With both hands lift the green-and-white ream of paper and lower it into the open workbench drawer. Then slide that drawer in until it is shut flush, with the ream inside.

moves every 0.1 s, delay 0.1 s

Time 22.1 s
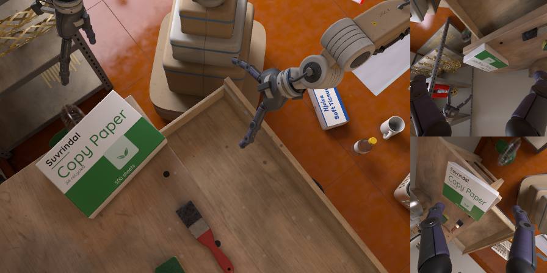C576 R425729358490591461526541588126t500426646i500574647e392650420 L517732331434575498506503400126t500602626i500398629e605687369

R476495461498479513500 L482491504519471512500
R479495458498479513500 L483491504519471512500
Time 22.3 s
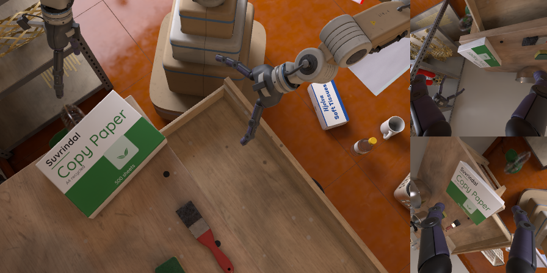C576 R417728348488589457502544590126t500426646i500574647e391652418 L511730332428569492532522408126t500602626i500398629e606691368

R481495456498480514500e506514477 L484491504519472513500
R481495451498480514500e509516473 L485491505520472514500
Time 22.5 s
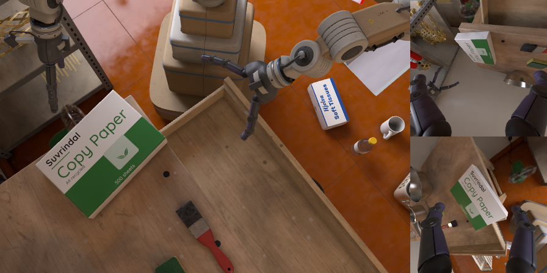C576 R412728339487588455484543589126t500426646i500574647e392654415 L507728332425564485548538421126t500602626i500398629e607694369

R482496448498481514500e516514472 L486492504521471514500
R485496448498481514500e520516470 L488492504520472515500
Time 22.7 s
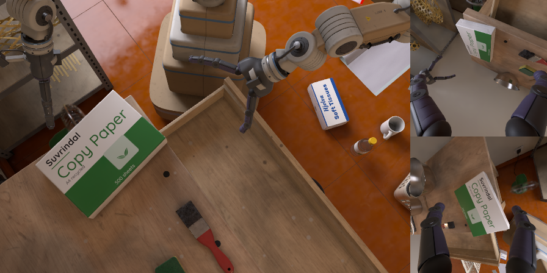C576 R408727329485586452467541585126t500426646i500574647e394657410 L504727333422559478558553439126t500602626i500398629e607697368

R487496448498482514500e524519468 L490492504520473515500
R488497448497483514500e527522468 L492493504520474516500
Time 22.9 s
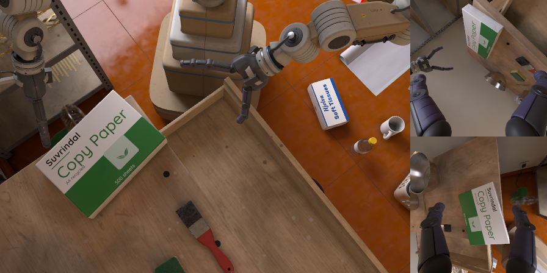C576 R404726317483585449451537579126t500426646i500574647e398660404 L501725333422555470562568461126t500602626i500398629e607698368

R489498449497483514500e532526467 L493494503520474516500
R492499453497484513500e533531470 L494496502519475516500
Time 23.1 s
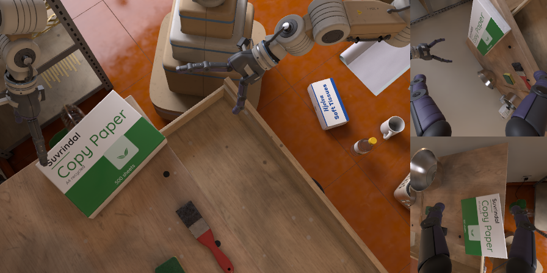C576 R401726309481583448441534574126t500426646i500574647e403664397 L499724333422552464561576478126t500602626i500398629e606700367

R494499461496486511500e533532473 L496497501516479515500
R496499472496489508500 L498498502512484513500
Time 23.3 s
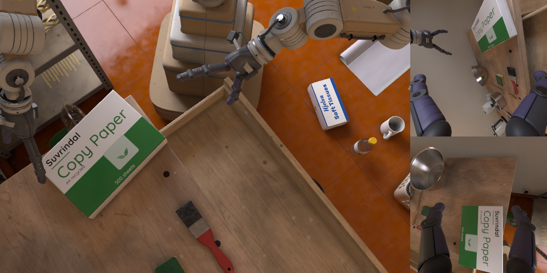C576 R398726295480580443427526563126t500426646i500574647e410670391 L498723333424548455551586507126t500602626i500398629e604700366

R499498483497493506500 L499498502508489508500
R501497492498496503500 L499498502504494504500
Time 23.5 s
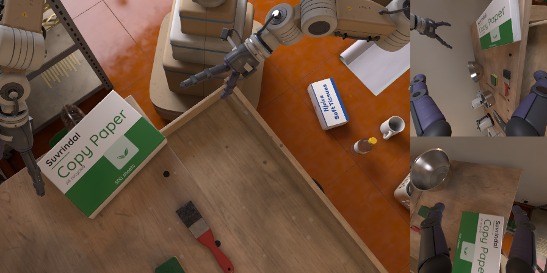C576 R396726289480578440421523556126t500426646i500574647e415675387 L497722333426545450540589521126t500602626i500398629e603701366

hold
R502499502499500500500
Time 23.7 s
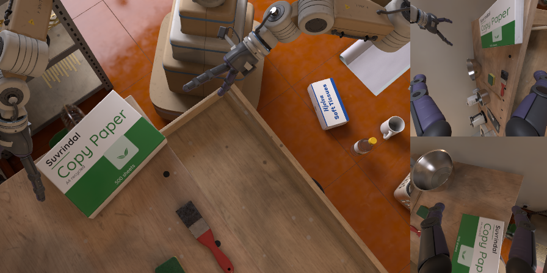C576 R396726286480576439418521553126t500426646i500574647e419678385 L497722333427544448536590526126t500602626i500398629e602701365

L500498502500500500500
hold
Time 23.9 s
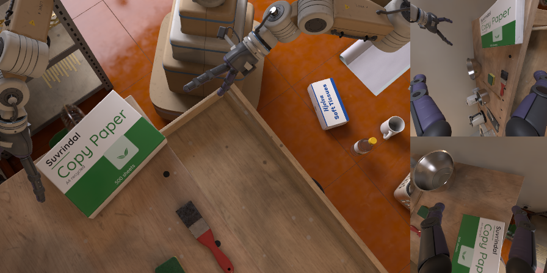C576 R396726286480576438418521553126t500426646i500574647e419678385 L497722333427544448535590526126t500602626i500398629e602701365

hold
L500499501
R500500503
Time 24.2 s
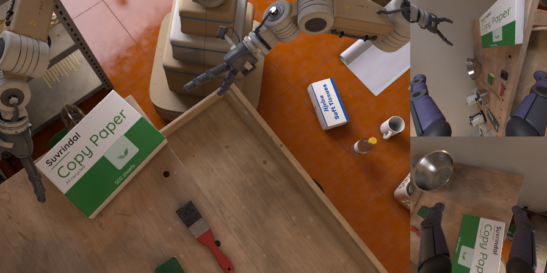C576 R397726286480576438418521553126t500426646i500574647e419678385 L497722333427544448535590526126t500602626i500398629e602701366

R500503503 L500503501
R501509504e499510499 L500508501e498518499
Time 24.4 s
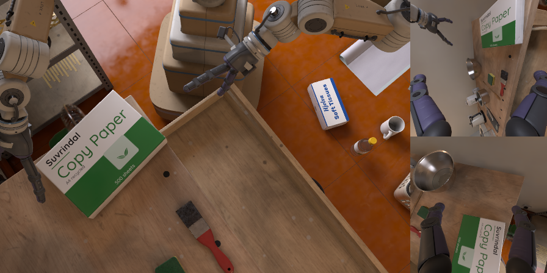C576 R397726285480576438418522553126t500426646i500574647e419678385 L497722333427544448535590526126t500602626i500398629e602701365

R501516504e498515500 L500514501e496528497
R500521504e498521500 L500520501e495533497
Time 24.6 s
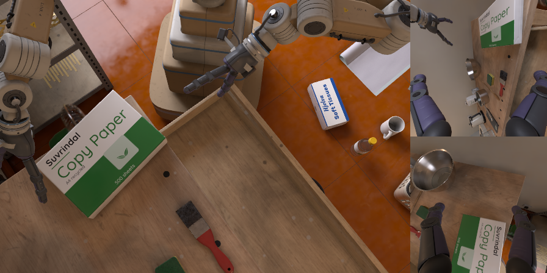C576 R397729285480576438418522553126t500426646i500574647e419679385 L497725333427544448535590526126t500602626i500398629e602704365

R499523503e497522499 L500523501e496535497
R500528503e496524498 L500527502500500500500e496538498
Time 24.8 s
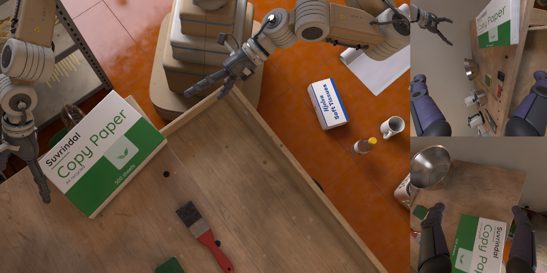C576 R397733286480576438418521553126t500426646i500574647e417683385 L497729332427544448535590527126t500602626i500398629e601711365

R500525503e497523498 L500524502e497533498
R500520503e499522498 L500519501e497527498
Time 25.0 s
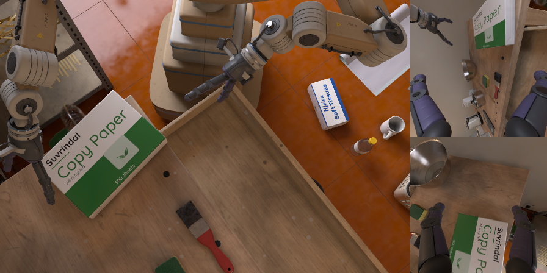C576 R397741285480576438418521553126t500426646i500574647e416688385 L497737333427545448536590527126t500602626i500398629e600719364

R500519504e500522498 L500520502e497526498
R501520503e500523497 L500520502e497527497
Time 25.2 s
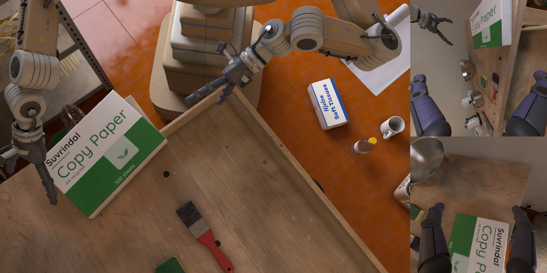C576 R397744285480576438418522553126t500426646i500574647e415692385 L497740333427544448536590527126t500602626i500398629e600725364

R501522503e500523497 L500521501e497528498
R500521503e500523497 L500521501e497527498
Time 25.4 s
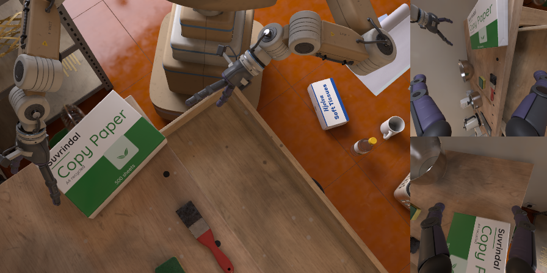C576 R397750286480576438418522553126t500426646i500574647e414696385 L497746333427544448535590527126t500602626i500398629e599730363

R500519503e500522497 L500518501e497525497
R500521503e500524497 L500521502e497528497
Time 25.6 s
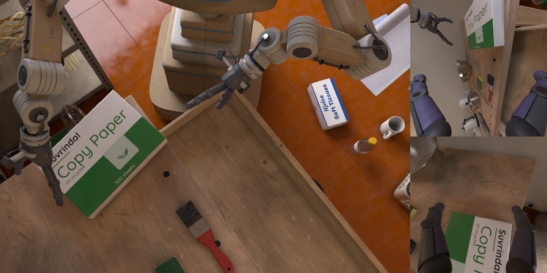C576 R397754286480576438418521553126t500426646i500574647e413700385 L497750333427544448535590527126t500602626i500398629e599736363

R500521502e499524497 L500521502e497528497
R500521502e499523497 L500520501e497527497
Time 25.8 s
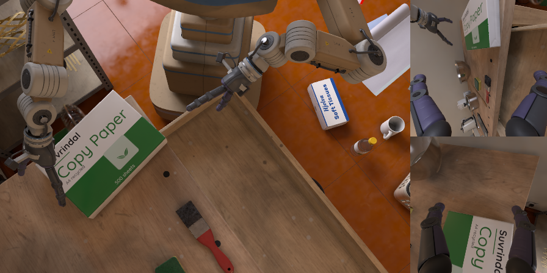C576 R397760286480576438418521553126t500426646i500574647e412704385 L497756333427544448535590527126t500602626i500398629e598742362

R500519503e499522497 L500518501e496525497
R500515503e500521497 L500516501e496523496
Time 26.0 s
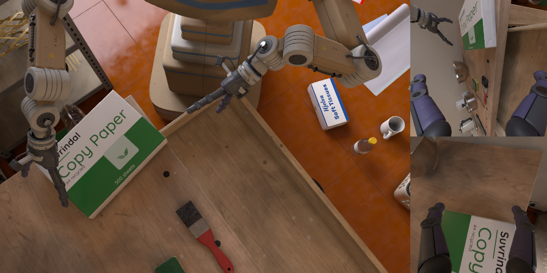C576 R396765286480576438418521553126t500426646i500574647e411709385 L497761333427544448535590527126t500602626i500398629e597747361

R501511503e502519497 L500511502e495519495
R501504502e502512497 L500504502e496512496
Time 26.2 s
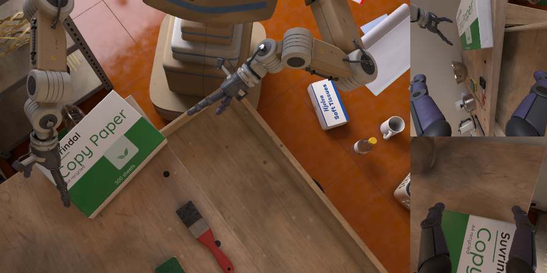C576 R397767286480576438418521553126t500426646i500574647e410713385 L497764333427544448535590527126t500602626i500398629e597752360

hold
hold
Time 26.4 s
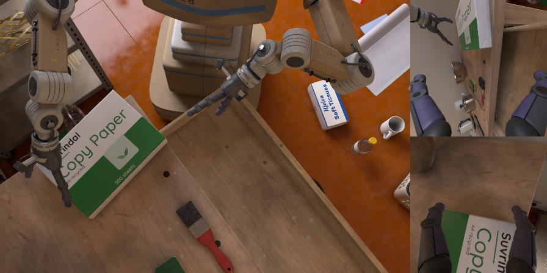C576 R397768286480576438418522553126t500426646i500574647e410715385 L497765333427544448535590527126t500602626i500398629e595755359

R500500503
R500500502
hold
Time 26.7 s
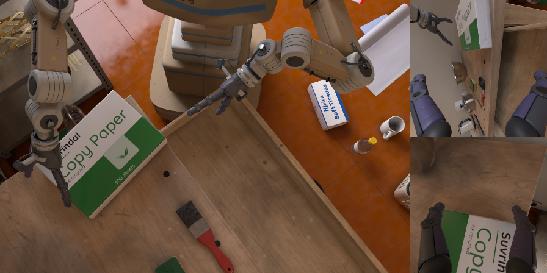C576 R397768286480576438418522553126t500426646i500574647e410715385 L497765333427544448535590527126t500602626i500398629e595754359

R500500501500500502500
R500500499499502504500
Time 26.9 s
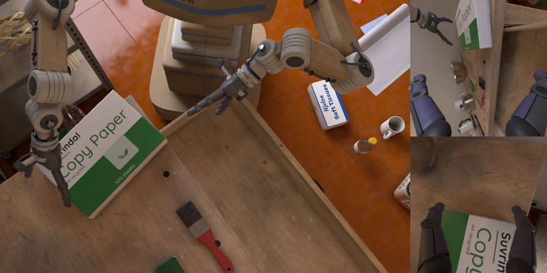C576 R397768286480576438418521553126t500426646i500574647e410715385 L497765333427544448535590527126t500602626i500398629e595754359

R500505494498503505500 L500500501e504498501
R498512489498503506500e522525484 L499500501e505496501
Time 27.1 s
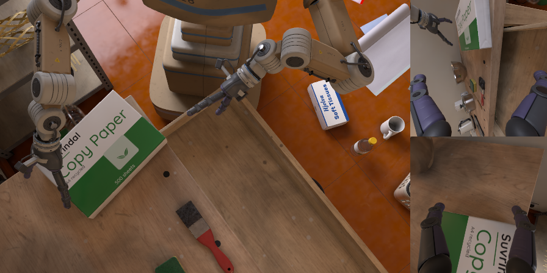C576 R396769285476575438418519555126t500426646i500574647e411715385 L497765333427544448535590527126t500602626i500398629e595755359

R496518488499502506500e521532483 L499500501e501497501
R494525492499501503500 L498501501
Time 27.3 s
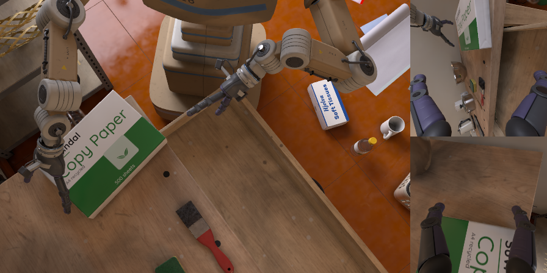C576 R396771282472573438419517556126t500426646i500574647e415719382 L497765333427544448535590527126t500602626i500398629e596753360

R494524496 L498501501
R496520500500500499500 L497501501
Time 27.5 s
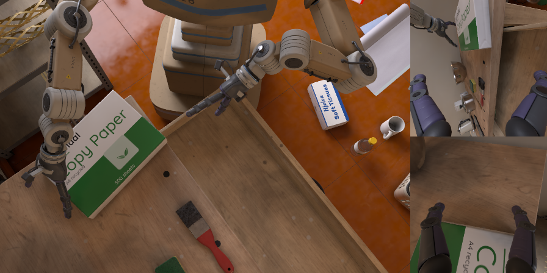C576 R395777280470572438419515556126t500426646i500574647e418725379 L497766332427544448535590527126t500602626i500398629e596753360

R500516504502500498500 L497501501
R505511508504500497500 L497502501
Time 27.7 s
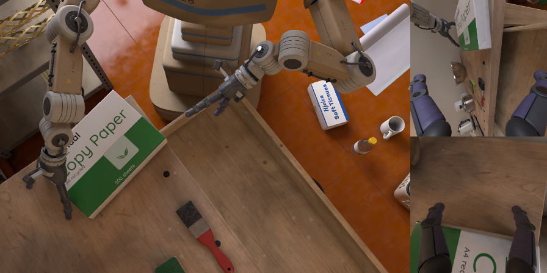C576 R394782279471573438419515556126t500426646i500574647e418728378 L496766332427544448535590527126t500602626i500398629e596753360

R506505513505502496500 L497502501
R506502518505504495500 L497502501
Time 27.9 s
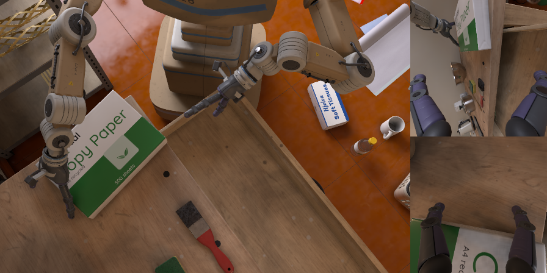C576 R395784280472576441419515557126t500426646i500574647e419730378 L495767332427544448535590527126t500602626i500398629e595754359

R505500523506506494500 L497502501
R506502527508508493500 L496502501
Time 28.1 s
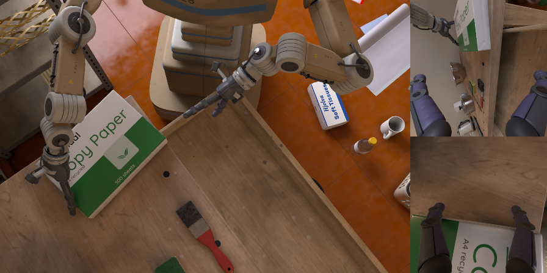C576 R395784283473579444422516560126t500426646i500572647e419729378 L494768332427544448536590527126t500602626i500398629e595755359

R509501531509510493500 L497502501
R512500534509512492500i500503499 L497502502
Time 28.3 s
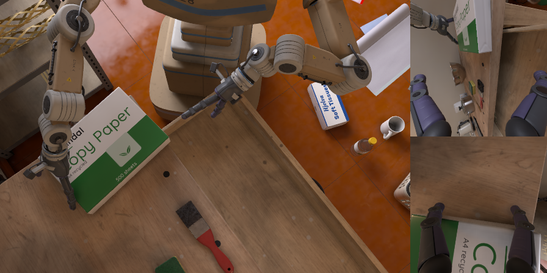C576 R396785288475583451426516565126t500425646i500572648e419727378 L493769332427544448536590527126t500602626i500398629e594755359

R514499537510514491500i500504498 L497502502
R514498537510514492500i500504498 L497502501
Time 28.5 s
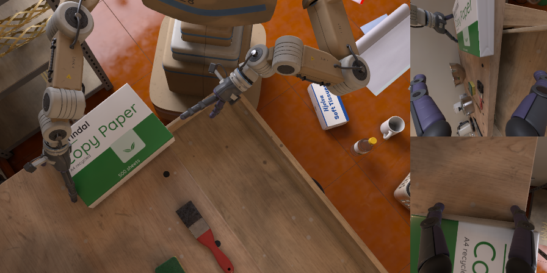C576 R398785295477588459433516572126t500425646i500572648e419725379 L492770332427544448536590527126t500602626i500398629e593756359

R516497537510515492500i500504498 L498502500
R518497537510516492500i500504498e508492501 L498502501
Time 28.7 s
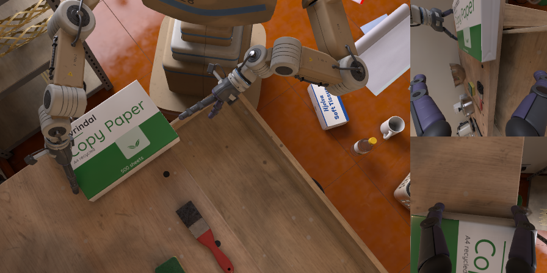C576 R400785302479592467440514579126t500425646i500573647e420723379 L492771332427544448536590527126t500602626i500398629e593757359

R520496537509516492500i500504498e505488504 L498502501
R522495537510516491500e504487504 L499501501
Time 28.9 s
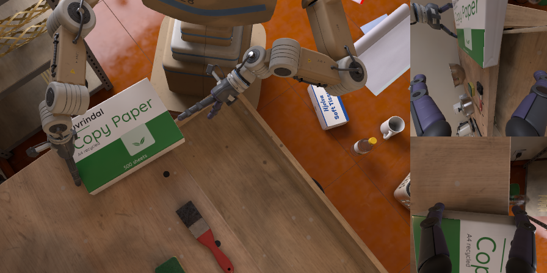C576 R402785307481595474447513584126t500425646i500574647e421721380 L491771332427544448536590527126t500602626i500398629e592758359

R523495535509516491500e504490503 L499501501
R524495534509516492500e505490503 L499501501
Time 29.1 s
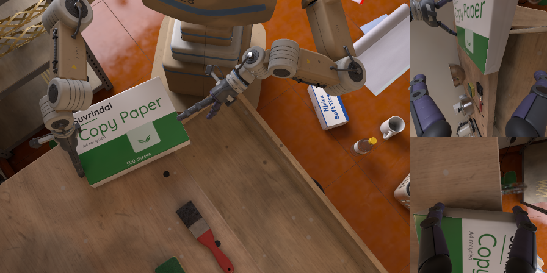C576 R407784315486598484459509591126t500426646i500575646e420718381 L490772331427544448536590527126t500602626i500398629e592758359

R523496531509514493500i500501500e505491503 L499501501
R522496527508513494500e506492502
